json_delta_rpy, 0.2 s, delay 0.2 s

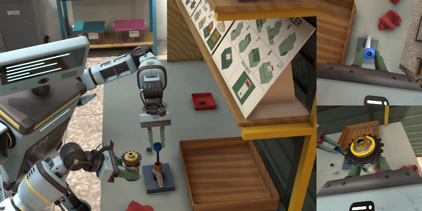R 601 -116 227, 62 61 -50, 70 -72 -1, 44. L 574 95 175, 27 -36 -89, -82 -57 -2, 30. Base. Camera 1126 -899 1062, -41 74 -53, 88 47 -1

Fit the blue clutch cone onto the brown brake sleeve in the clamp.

{"right": {"grip": 0.33}, "left": {"position": {"x": 0.2, "y": 0.0, "z": -13.9}, "grip": 0.18}}
